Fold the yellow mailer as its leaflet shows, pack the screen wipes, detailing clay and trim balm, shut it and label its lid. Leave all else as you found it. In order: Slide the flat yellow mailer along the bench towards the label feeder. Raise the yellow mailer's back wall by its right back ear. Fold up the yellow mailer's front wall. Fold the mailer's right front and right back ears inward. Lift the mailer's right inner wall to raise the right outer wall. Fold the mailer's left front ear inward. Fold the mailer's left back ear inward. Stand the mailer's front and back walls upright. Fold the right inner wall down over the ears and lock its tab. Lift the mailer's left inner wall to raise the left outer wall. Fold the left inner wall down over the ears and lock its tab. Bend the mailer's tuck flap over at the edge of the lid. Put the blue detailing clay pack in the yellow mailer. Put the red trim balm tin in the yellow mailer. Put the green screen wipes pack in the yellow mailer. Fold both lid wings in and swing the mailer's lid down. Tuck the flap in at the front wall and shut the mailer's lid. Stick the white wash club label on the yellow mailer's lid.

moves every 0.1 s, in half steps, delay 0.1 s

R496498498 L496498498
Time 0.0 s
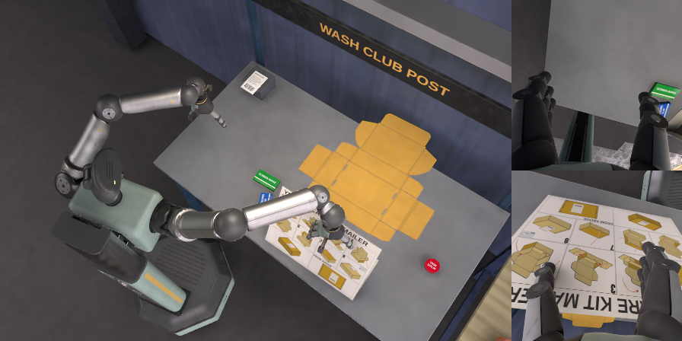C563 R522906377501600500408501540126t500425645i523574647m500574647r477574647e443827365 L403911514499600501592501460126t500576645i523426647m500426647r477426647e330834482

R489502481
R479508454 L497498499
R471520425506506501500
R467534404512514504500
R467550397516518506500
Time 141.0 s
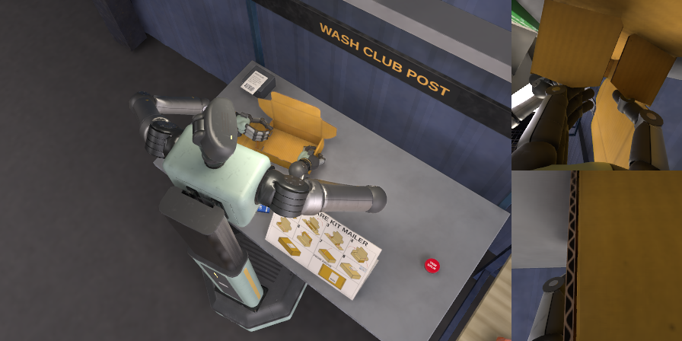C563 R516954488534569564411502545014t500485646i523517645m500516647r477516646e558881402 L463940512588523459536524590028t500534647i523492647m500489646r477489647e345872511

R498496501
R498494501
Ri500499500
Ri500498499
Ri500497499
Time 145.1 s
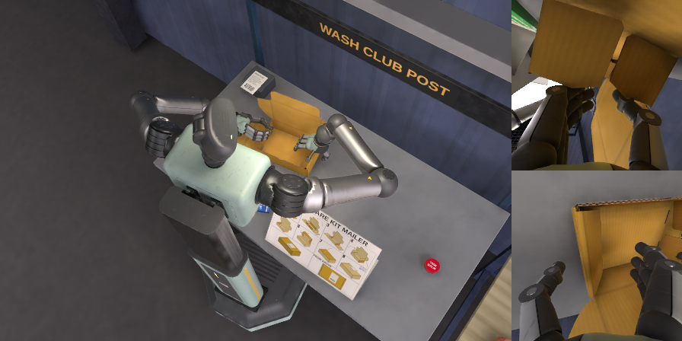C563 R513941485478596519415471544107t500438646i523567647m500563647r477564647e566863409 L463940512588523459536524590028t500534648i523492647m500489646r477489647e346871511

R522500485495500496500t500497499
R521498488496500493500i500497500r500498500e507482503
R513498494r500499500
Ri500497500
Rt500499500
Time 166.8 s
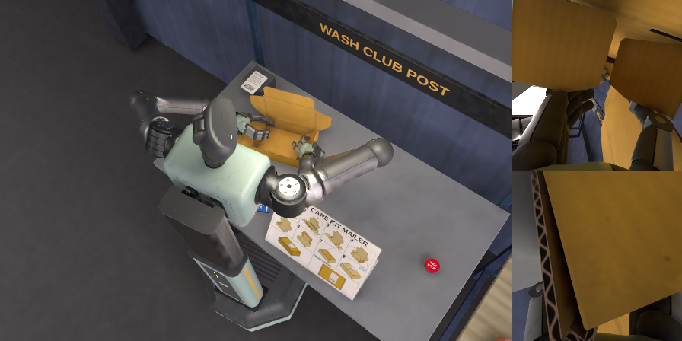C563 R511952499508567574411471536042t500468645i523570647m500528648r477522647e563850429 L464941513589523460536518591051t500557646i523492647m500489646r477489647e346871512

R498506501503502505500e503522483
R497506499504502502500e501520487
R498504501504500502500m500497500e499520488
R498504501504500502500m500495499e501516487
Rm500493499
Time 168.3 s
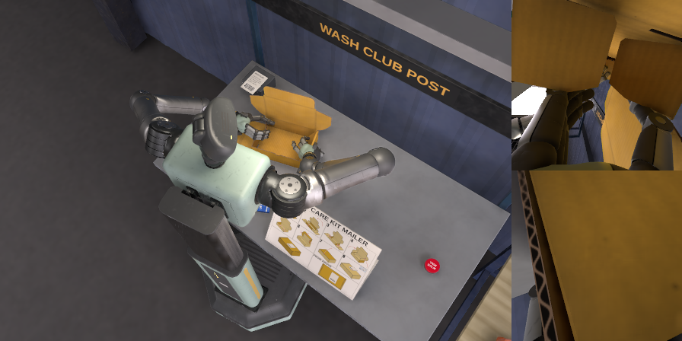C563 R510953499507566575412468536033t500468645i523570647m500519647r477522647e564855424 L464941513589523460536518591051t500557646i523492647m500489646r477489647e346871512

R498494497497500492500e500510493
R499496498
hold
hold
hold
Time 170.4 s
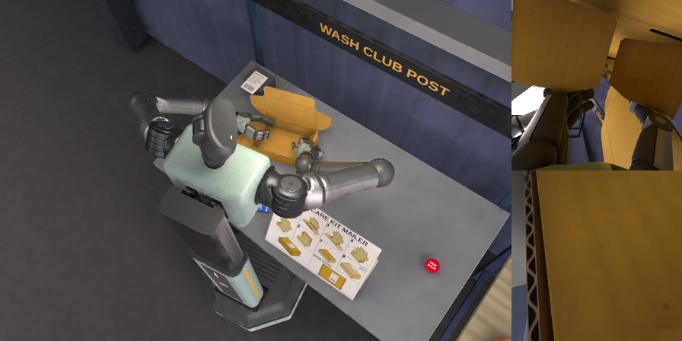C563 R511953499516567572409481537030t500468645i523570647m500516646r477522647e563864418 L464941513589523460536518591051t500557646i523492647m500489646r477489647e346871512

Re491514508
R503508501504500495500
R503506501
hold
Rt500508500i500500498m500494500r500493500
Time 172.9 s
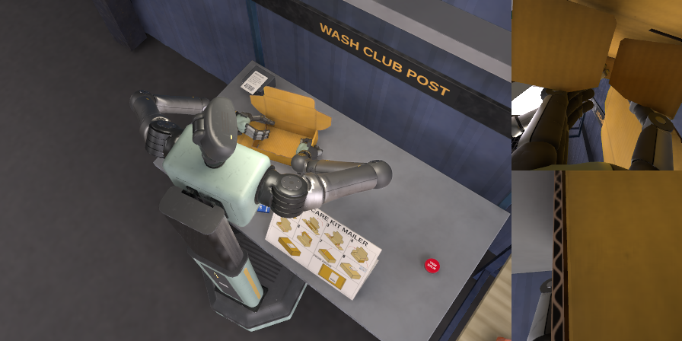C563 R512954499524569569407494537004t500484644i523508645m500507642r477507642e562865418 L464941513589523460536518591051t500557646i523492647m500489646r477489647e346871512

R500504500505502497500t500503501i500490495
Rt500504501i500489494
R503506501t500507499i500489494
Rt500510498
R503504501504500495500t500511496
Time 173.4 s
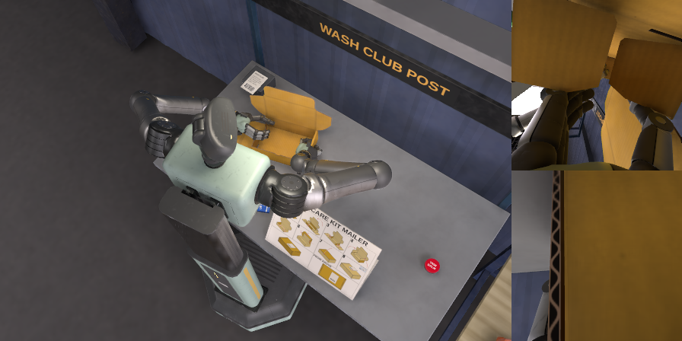C563 R512954499524569569407494537005t500483647i523505643m500506642r477507642e562866418 L463941513589523460536518591051t500557646i523492647m500489646r477489647e346871512

R503504501504500492500
R503506501504502492500
R503508501t500502498
R504508502507502496500t500504496
R504510502509502496500t500505495e486502529
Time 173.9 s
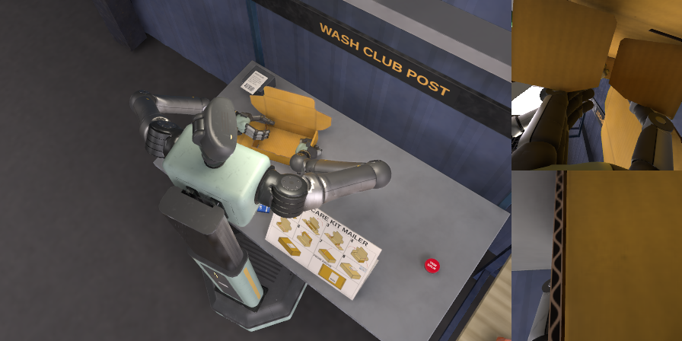C563 R512954499525568568407497537005t500483646i523505643m500506642r477506642e562866419 L463941513589523460536518591051t500557646i523492647m500489646r477489647e346871512

Rt500507495e485508527
R506512501510504493500t500511494e483510528
Rt500513495
hold
hold
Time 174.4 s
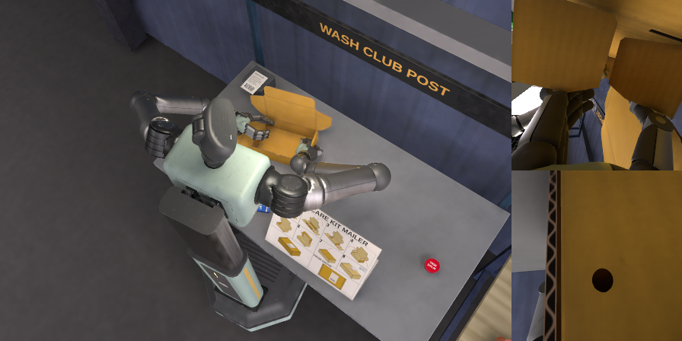C563 R512953499525567570408494538005t500484644i523505643m500506642r477507642e562868417 L463941513589523460536518591051t500557646i523492647m500489646r477489647e346871512

Rt500502501
R504516502507500488500t500504501e479506541
R504516502507500486500t500506502e476512543
R506518501507500486500t500509501e474512544
R506522501507500486500t500511499e474512544
R504524502t500512496e474512544
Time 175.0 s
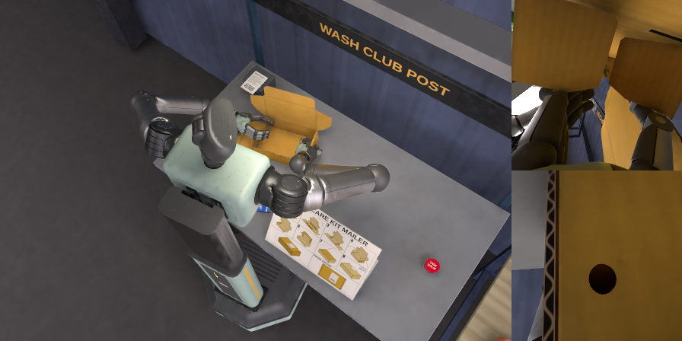C563 R512953499527566571408495539005t500484648i523505643m500506642r477507642e561870417 L463941513589523460536518591051t500558646i523492647m500489646r477489647e346871512

Re475508546
R501526502504496485500
hold
R501526502
R501526502
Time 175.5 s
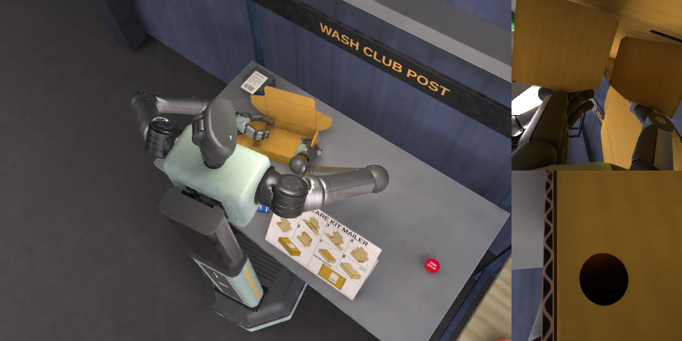C563 R513953499527565571409495540005t500485647i523505643m500507643r477508642e560870417 L464941513589523460536518591051t500558646i523492647m500489646r477489647e346871512

R501524502501496487500
R500520500500496490500
R499518498500496493500
R499514498501498494500
R499510498501502497500
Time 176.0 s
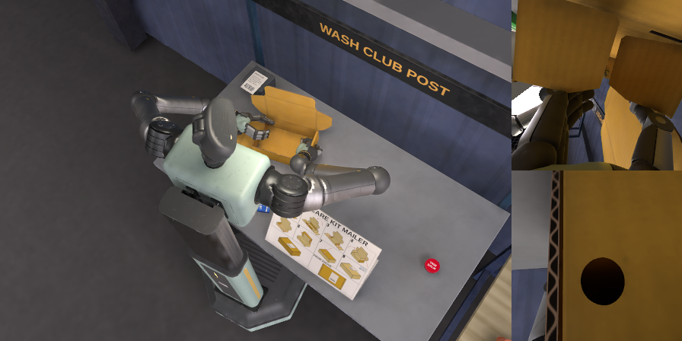C563 R513953499526567569408497538005t500484647i523505643m500506642r477507642e561870415 L464941513589523460536518591051t500558646i523492647m500489646r477489647e346871512

R499508498t500502496
Rt500500496
R501506497502500499500t500499496
Rt500504496
Rt500509495
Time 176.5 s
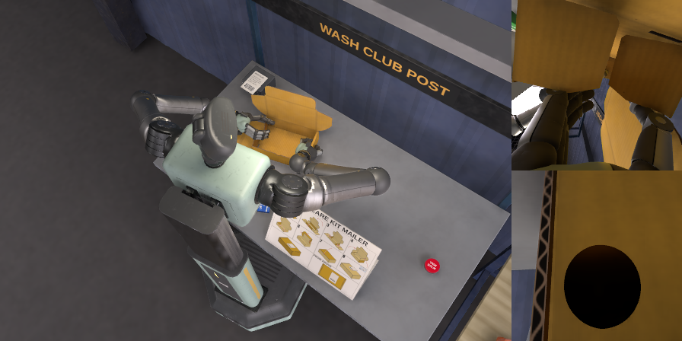C563 R512953499526568569408497538006t500479645i523502642m500503641r477503640e561871414 L464941513589523460536518591051t500558646i523493647m500489646r477489647e346871512

Rt500515495
hold
R504502495503502501500t500506501
R506500494502502503500t500509501
R504498495502502503500t500508501
R505498497502502503500t500510500
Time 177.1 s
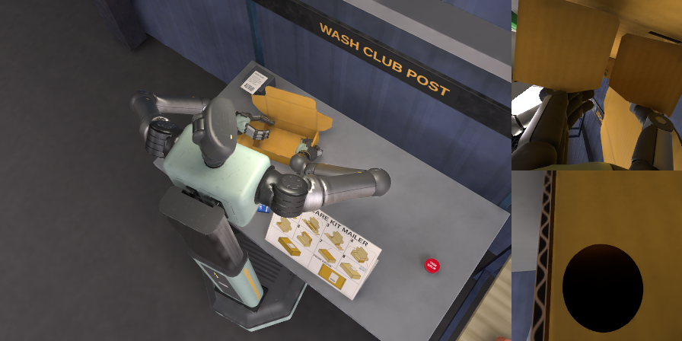C563 R512953498526568569408495539005t500481647i523503642m500504642r477504641e561871413 L464941513589523460536518591051t500558646i523493647m500489646r477489647e346871512

R503498498t500514498
Rt500517494
hold
hold
Rt500488500i500508502m500508502r500508502
Rt500490499
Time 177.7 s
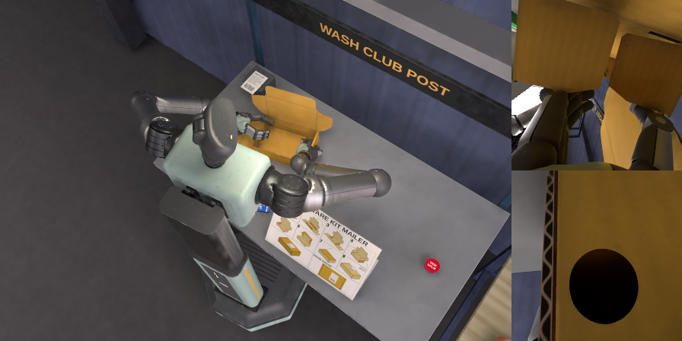C563 R513953498526568569409494540006t500482647i523504643m500506642r477507642e562871413 L464941513589523460536518591051t500558646i523493647m500489646r477489647e346871512

Rt500492498
Rt500489499i500508501m500508501r500508501
Rt500491500i500507501r500506501
Rt500493501i500507500
Ri500506500m500501500r500501500
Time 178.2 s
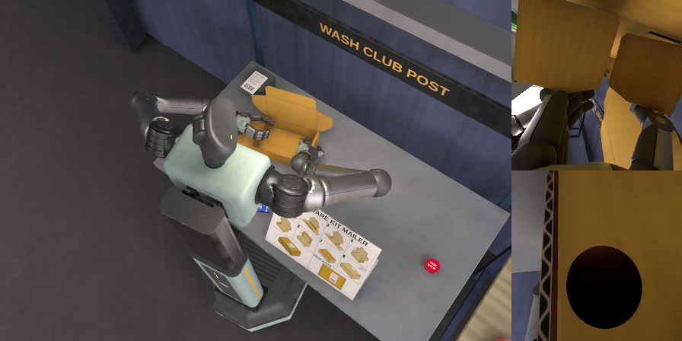C563 R513953498525568569408493540030t500469647i523518645m500517644r477517644e562870413 L464941513589523460536518591051t500558646i523492647m500489646r477489647e346871512

Ri500503500
Ri500497500
Ri500493500
hold
Ri500493500
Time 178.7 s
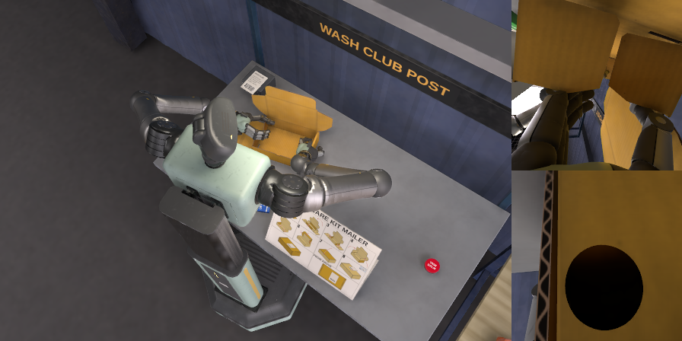C563 R513953498525568569408493540032t500467647i523518646m500517644r477517644e562870412 L464941513589523460536518591051t500558646i523492647m500489646r477489647e346871512

Ri500492499
Ri500492498
Ri500493497
Ri500495497
Ri500499498
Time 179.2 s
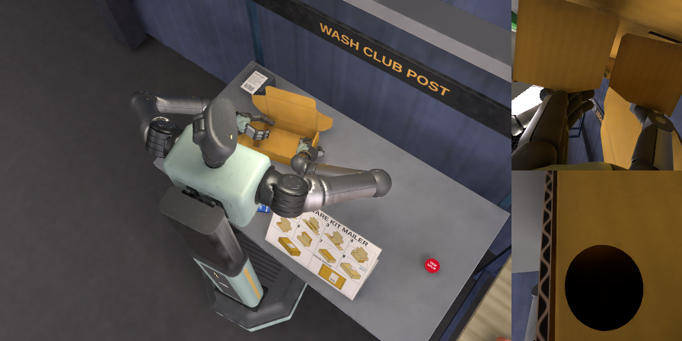C563 R513953498525568569408493540032t500467647i523512645m500517644r477517644e562871413 L464941513589523460536518591051t500558646i523492647m500489646r477489647e346871512

Ri500502498
Ri500506499
Ri500507500
Ri500506501
Ri500501502
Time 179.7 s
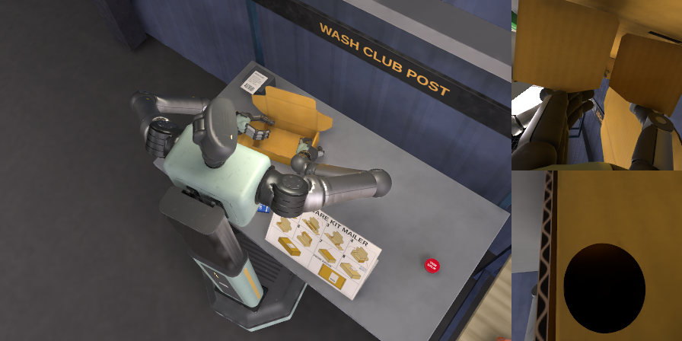C563 R513953498525568569409493540032t500467647i523520644m500517644r477517644e562870412 L464941513589523460536518591051t500558646i523492647m500489646r477489647e346871512

Ri500495501
Ri500495501
Ri500495501
Ri500494500 L498508497
Ri500492499 L498510497
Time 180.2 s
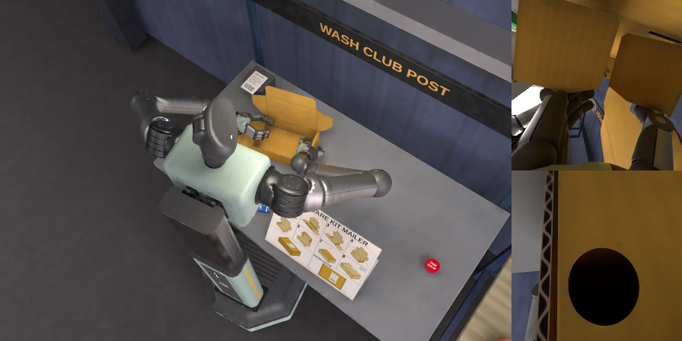C563 R513953498525568569408493540032t500467647i523518647m500517644r477517644e562870412 L464941513589523460536518591051t500558646i523492647m500489646r477489647e346871512

Ri500491497
hold
Ri500497497
Ri500501498
Ri500504499
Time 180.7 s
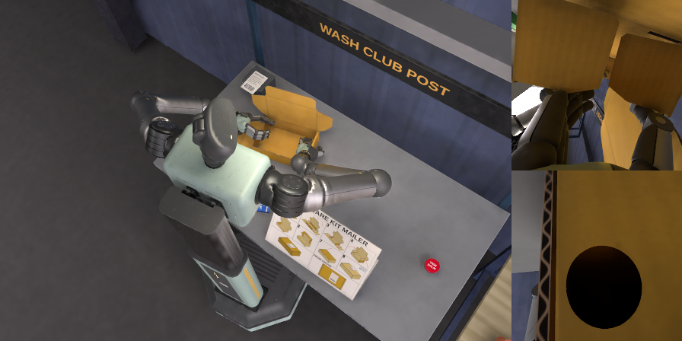C563 R513953498525568569409493540032t500467647i523513645m500517644r477517644e562871413 L464941513589524460536518591051t500558646i523492647m500489646r477489647e346871512

Ri500506499 Lt500482498
Ri500505500 Lt500479499
Ri500502501 Lt500477498
Ri500498502 L498508494t500479496
Ri500495501 Lt500484495
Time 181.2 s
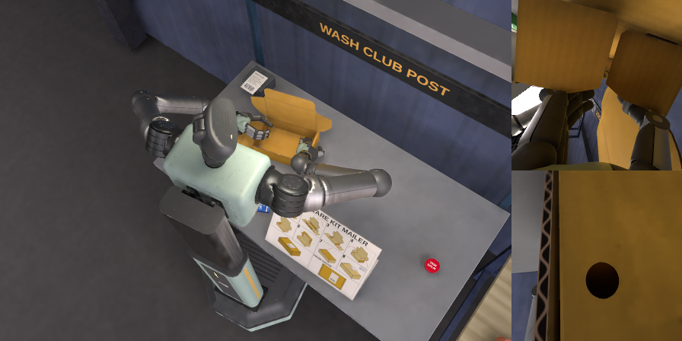C563 R513953498525568569408493540032t500467647i523520645m500517644r477517644e562870412 L464941514589524460536519591030t500536644i523493647m500489646r477489647e346871512

Ri500495501 Lt500493497
Ri500493500
Ri500492499
Ri500491497
Ri500493497
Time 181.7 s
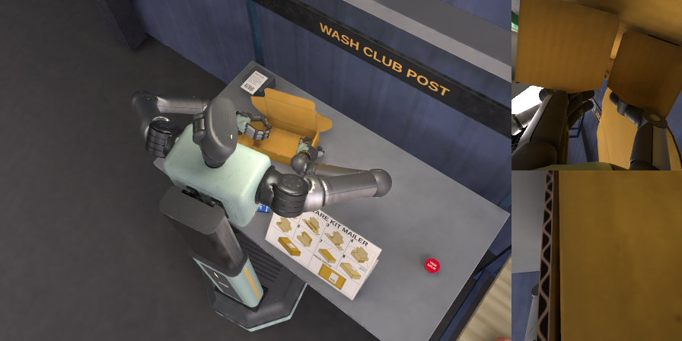C563 R513953498525568569408493540032t500467647i523513646m500517644r477517644e562870412 L464941513588524460536519591023t500529641i523493646m500489646r477489647e346871512

Ri500498498
Ri500502498
Ri500505499
R501500497
R499504496498500501500i500504500
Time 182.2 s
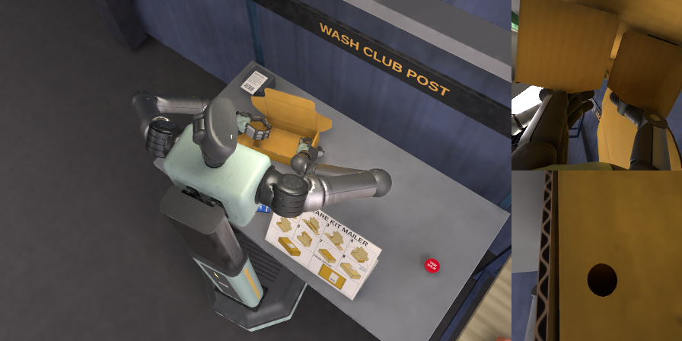C563 R513953498525568569409493540032t500467647i523517645m500517644r477517644e562870413 L464941513588524460536519591023t500529641i523493646m500489646r477489647e346871512

R498508494497500502500i500501500
R499508496497500499500i500498501
R499508496i500496501
R501508497499500498500
R501508497501500497500i500495500
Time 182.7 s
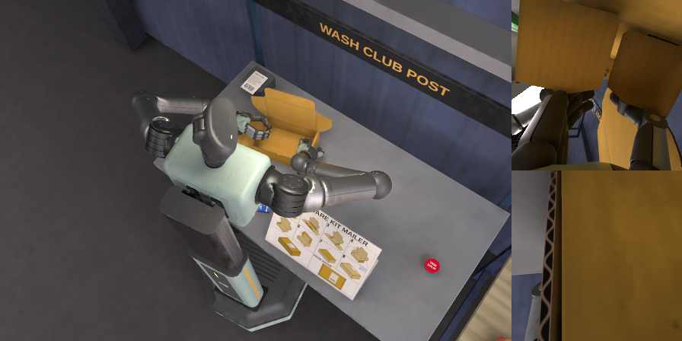C563 R513954497525571566409494540032t500467647i523517646m500517644r477517644e562872410 L464941513588524460536519591023t500529641i523493646m500489646r477489647e346871512

Ri500494499
Ri500493499
Ri500494498
Ri500496498
Rt500514498i500490496m500496501r500496501
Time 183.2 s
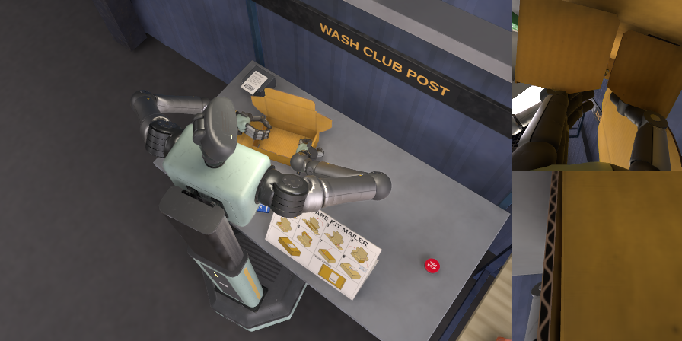C563 R513954497525571566409495540032t500467647i523512645m500517644r477517644e562872410 L464941513588524460536519591023t500529641i523493646m500489646r477489647e346871512

Rm500492497r500493498
Ri500491496m500491497r500492498
Rt500511499i500491496m500491496r500492497
Ri500491496m500492497r500493498
Rt500511499m500492497r500493498
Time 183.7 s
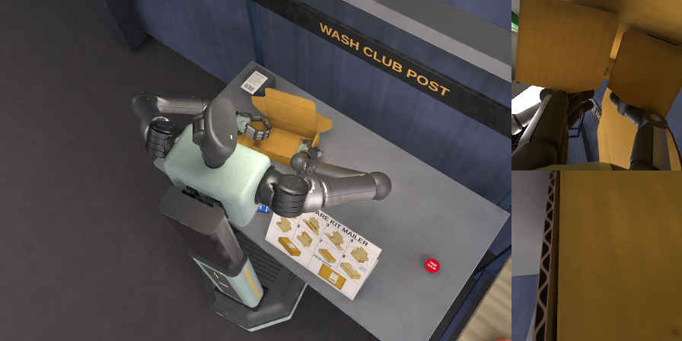C563 R512954497524571566408494540011t500480646i523510644m500509642r477508642e562872410 L464941513588524460536519591023t500529641i523493646m500489646r477489647e346871512

Rt500512498r500493498
Rt500514496
Rt500516494r500493497
Rt500518492
R501504502
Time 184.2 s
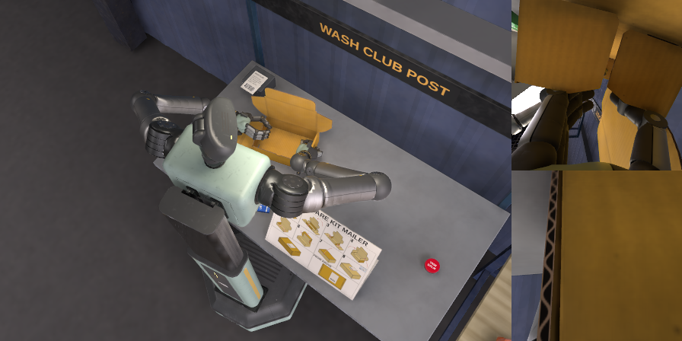C563 R513954497525571566409495540007t500483646i523508644m500508642r477507642e562872410 L464941513588524460536519591023t500529641i523493646m500489646r477489647e346871512

hold
hold
hold
R500506500506500498500
R501508502507500496500
hold
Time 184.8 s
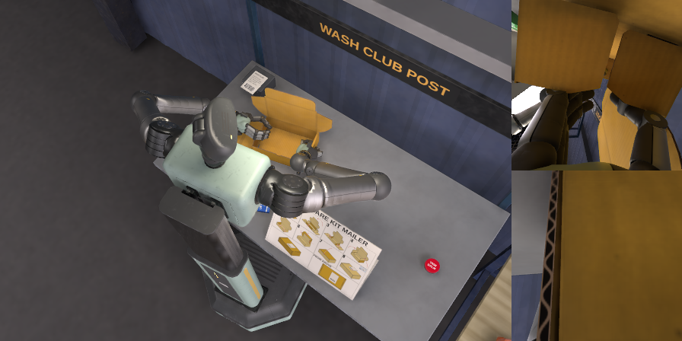C563 R513954497526571566409496541006t500483646i523507643m500507642r477507642e561872411 L464941513588524460536519591023t500529641i523493646m500489646r477489647e346871512

R501510502508498494500
R502512503
hold
Lt500522504
Lt500527502
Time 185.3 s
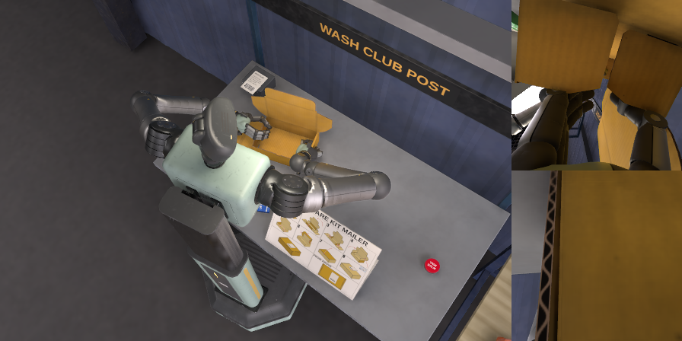C563 R513954497527570566409496542006t500484646i523507643m500507642r477508642e561872411 L463941513589523460536519591023t500529641i523493646m500489646r477489647e346871512

R501512502 Lt500531500
Lt500530497
Lt500523497
Lt500509500
hold
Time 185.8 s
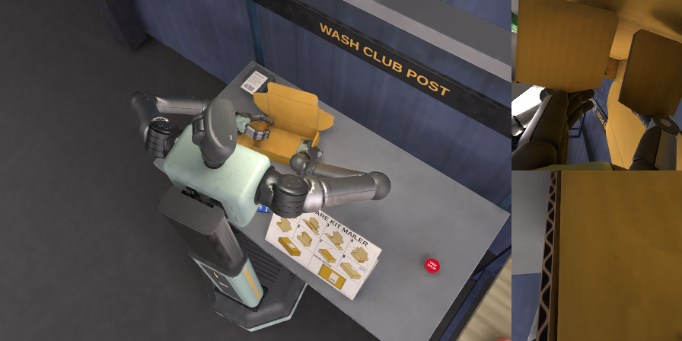C563 R513954497527570566409495542006t500484646i523507643m500508642r477508642e561872411 L464941513589524460536518591058t500565643i523493646m500489646r477489647e346871512

hold
hold
Lt500501500
hold
Li500499500
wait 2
Lt500495501
hold
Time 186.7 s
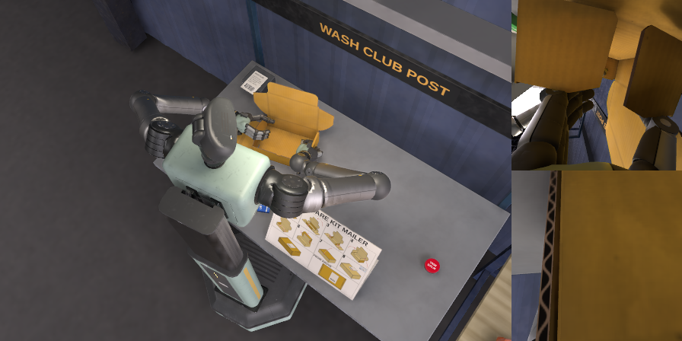C563 R513954497527570566409495542006t500484646i523507643m500508642r477508642e561872411 L464941513589524460536517592058t500565644i523492646m500489646r477489647e346871512

hold
Lt500499500
Lt500501500i500499501
Lt500503499i500498501
hold
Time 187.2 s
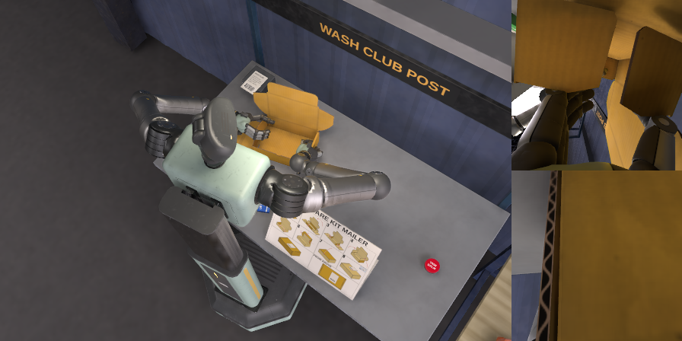C563 R513954497527570566409496542006t500484646i523507643m500508642r477508642e561872411 L464941513589524460536517592055t500561644i523491647m500489646r477489647e346871512

hold
hold
hold
hold
R500510500505496497500
hold
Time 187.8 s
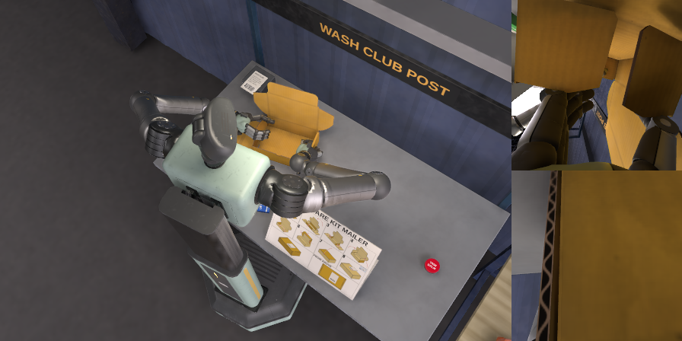C563 R513954497527570566409495542006t500484646i523507643m500508642r477508642e561872410 L464941513589524460536517592056t500563644i523491647m500489646r477489647e346871512

R498508501505496497500
R498508501506498498500
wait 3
L498508494
hold
hold
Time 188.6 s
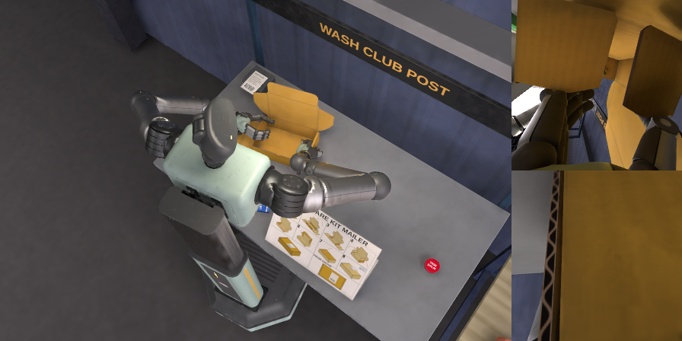C563 R513954497527571565409496541005t500485646i523506643m500507642r477508642e561872411 L464941513589524460536517592057t500563644i523491647m500489646r477489647e346871512

Lt500485501
Lt500474500
Lt500466499
Lt500467496
Lt500479497
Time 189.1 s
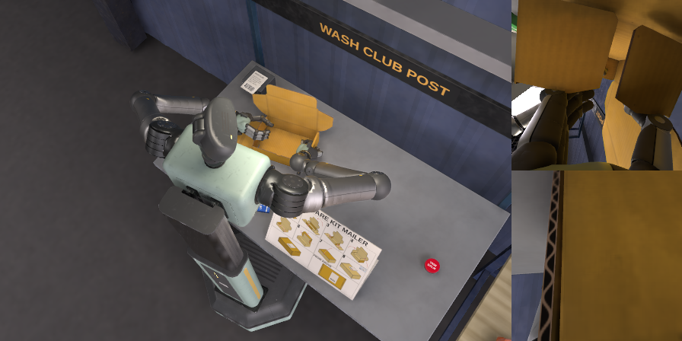C563 R513954497527571565409496541005t500485646i523506643m500507642r477508642e561872411 L464941513589524460536518591029t500535644i523490647m500489646r477489647e346871512

Lt500498501
hold
R500506500
hold
hold
R500506500504498499500
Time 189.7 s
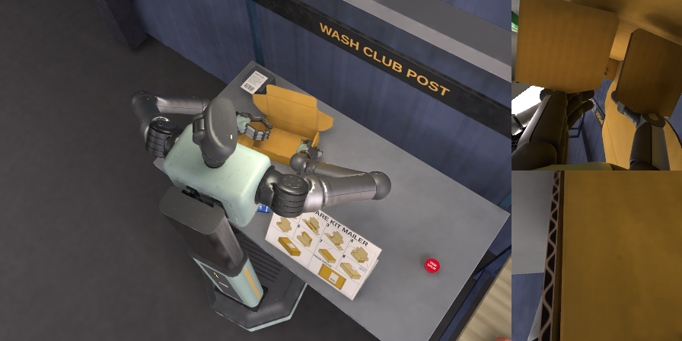C563 R513954497527571565409496541005t500485646i523506643m500507642r477508642e561872411 L464941513588524460536519591026t500532644i523491647m500489646r477489647e346871512

R499504498503498498500
R499504498503498493500
R499504498503498493500
R500506500503498493500
hold
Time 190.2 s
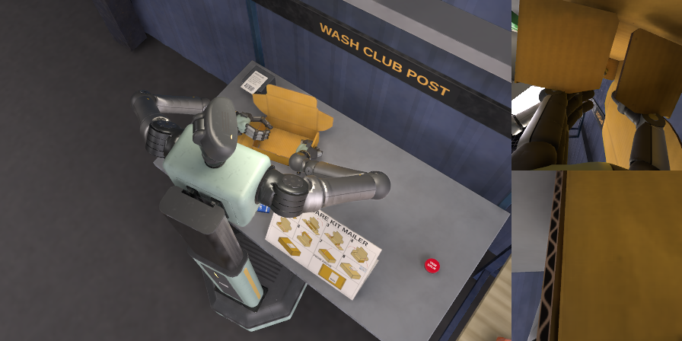C563 R513954497528571564409500541005t500485646i523507643m500507642r477507642e561873412 L464941513588524460536519591026t500532644i523491647m500489646r477489647e346871512

hold
hold
R500506500505500497500 L498506494
hold
R500508500 L497506492
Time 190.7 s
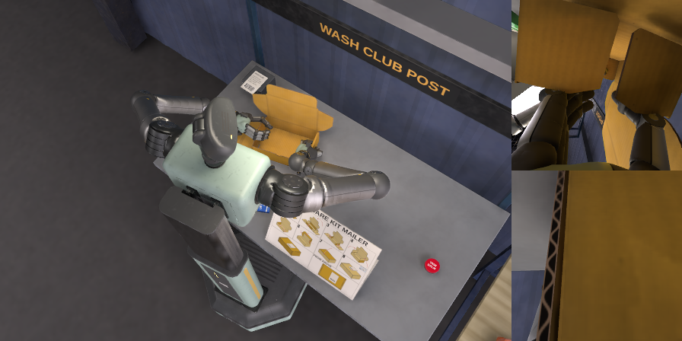C563 R513954497529571564409501540005t500485645i523507643m500507642r477507642e561873412 L464941513588524460536519591026t500533644i523491647m500489646r477489647e346871512

R500508500507500496500
hold
R501510502507500496500
R501512502
R501512502508500494500
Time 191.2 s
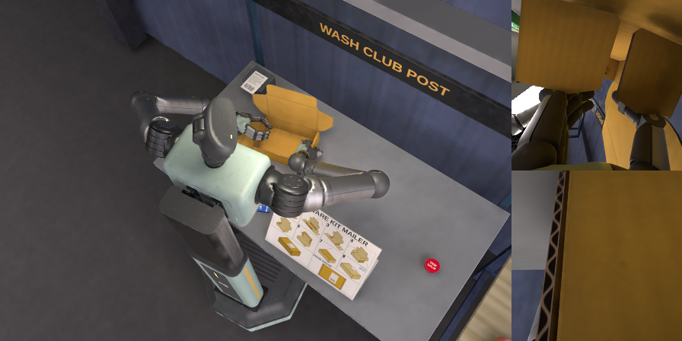C563 R513955497530571564409502540005t500485645i523507643m500507642r477507642e561873412 L463941513588524460537519591026t500533645i523491647m500489646r477489647e346871512

hold
hold
hold
R501514502507498493500
hold
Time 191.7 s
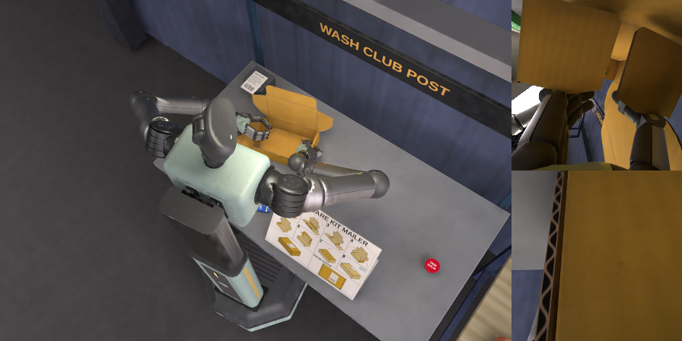C563 R513954497530570565409501541005t500485645i523507643m500508642r477508642e560873413 L463941513588524460537519591026t500533645i523491647m500489646r477489647e346871512

R501516502
R501518502508498490500t500500499
hold
R502518503506496491500
Rt500502498
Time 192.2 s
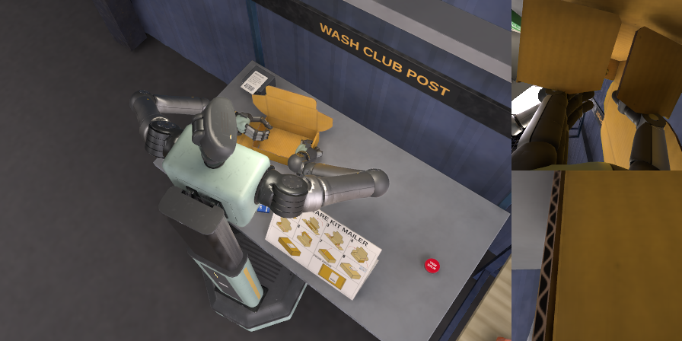C563 R513954497530569566409500542006t500484645i523507643m500508642r477508642e560872413 L463941513588523460536519591026t500533645i523491647m500489646r477489647e346871512

Rt500504498
Rt500504499i500496498m500496498r500495498
R503518501504498492500t500501500i500499500m500499500r500499500
R502516499504498495500t500500501i500501500m500501500r500501500
R502512499t500499500m500501500r500501500
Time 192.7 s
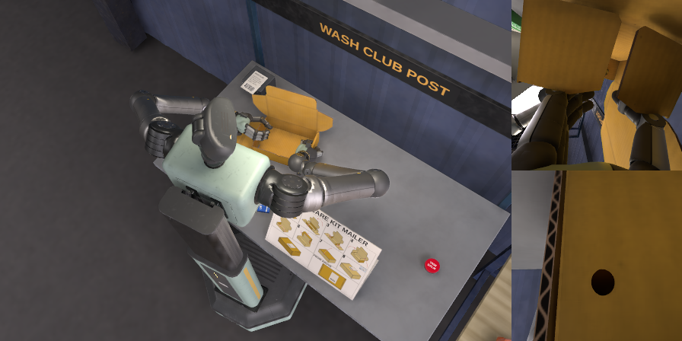C563 R513954497530570565409501541007t500483645i523508644m500508642r477508642e561872413 L463941513588524460536519591026t500533645i523491647m500489646r477489647e346871512

R502510499503500498500t500499500i500501500m500501500r500501500
R500508500504500499500t500498500i500501500m500501500r500501500
R500506500506500501500t500496500i500503500m500503500r500503500
R500504500t500493500i500509501m500509502r500510502
R500500500504498499500t500492500i500513502m500513503r500513503 L498506494
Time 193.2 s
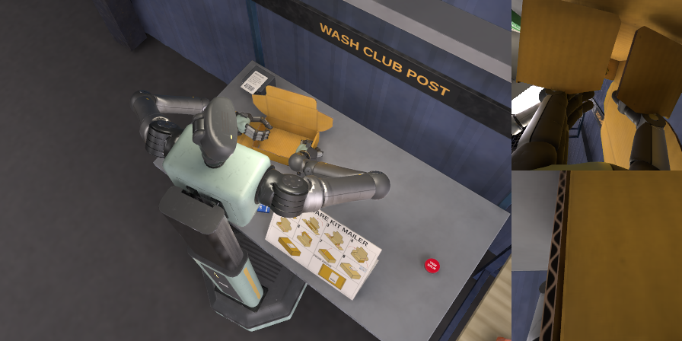C563 R513955496529571564409500541014t500480645i523512644m500512643r477512643e561873411 L463941513588524460536519591026t500533645i523491647m500489646r477489647e346871512

R500496500502498499500i500512502m500513503r500512503
R500492500m500508502r500508502
R500492500i500505501
Rm500502501r500502501
hold
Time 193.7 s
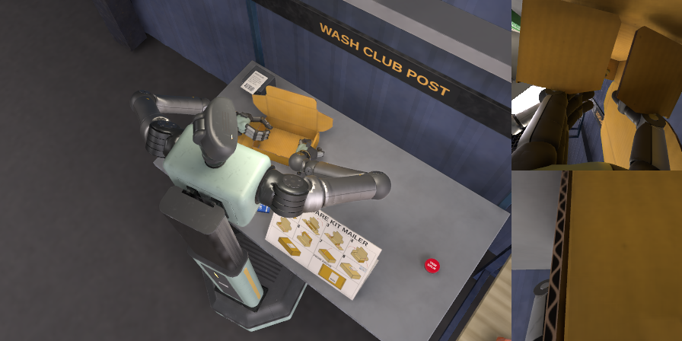C563 R513953496529571565408501540032t500474645i523524646m500524646r477524646e561872411 L463941513588524460536519591026t500533645i523491647m500489646r477489647e346871512

hold
R497478495508492519500t500499499i500502500m500502500r500502500 L498498494
R494456492510484537500t500495499i500505500m500505500r500505500 L498490494
R494444492504484541500t500492499i500508500m500508500r500508500e540446437 L499482496t500523500
R494444494494486541500t500489500i500510500m500511500r500511500e533436466 L499474498
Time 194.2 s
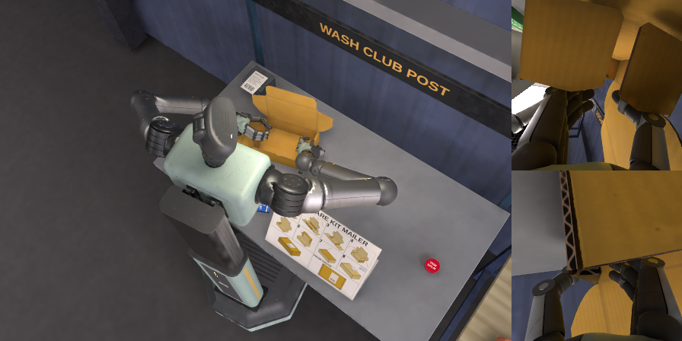C563 R512946496508571569407480532040t500471645i523528646m500528646r477528647e567865401 L463939512588523460536520591029t500535645i523490647m500489646r477489647e345870511

R494454499487486535500t500488500i500512500m500512500r500512500 L498476501t500517500
R497474499490492521500t500487500i500512500m500512500r500512500 L497486502t500506499
R498492497t500487500i500513500m500512500r500512500
Rt500487500i500512500m500512500r500512500
Rt500487500i500512500m500512500r500512500 L501498497
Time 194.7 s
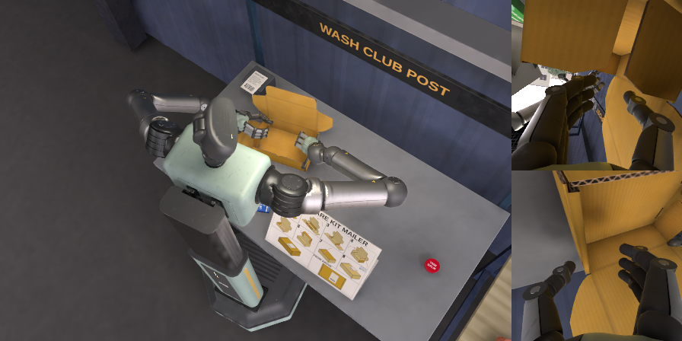C563 R511940496492575565410466528073t500454645i523545647m500545646r477545647e570858398 L463936513589523460536520591045t500551645i523490647m500489646r477489647e343868511

Rt500487500i500512500m500512500r500512500 L501498497
R500498500t500488500i500511500m500511500r500511500
Rt500491500m500508500 L501498497
hold
L501500497
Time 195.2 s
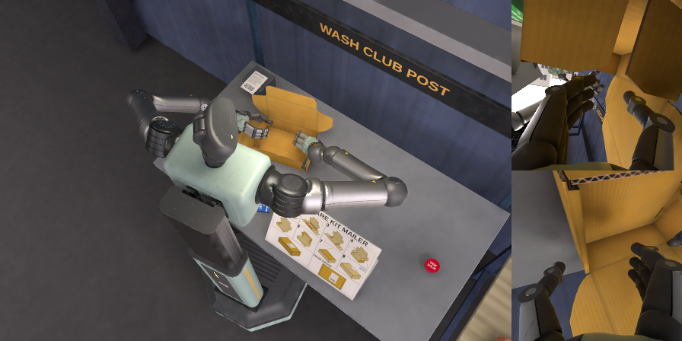C563 R511940496492575565410466528102t500440645i523559647m500559647r477559647e570858398 L463936512589523460536520591045t500551645i523490647m500489646r477489647e343868511

L501500497
hold
Lt500495500i500497500m500497500r500497500
R491486501489496505500e503478529 L488490501493498507500t500483500i500482499m500480500r500480500
R483464504472492512500e504444567 L469478504483494518500t500487500i500475499m500476500
R478452507458492514500e495436593 L456472506477490527500t500493500i500477499m500478500r500479500
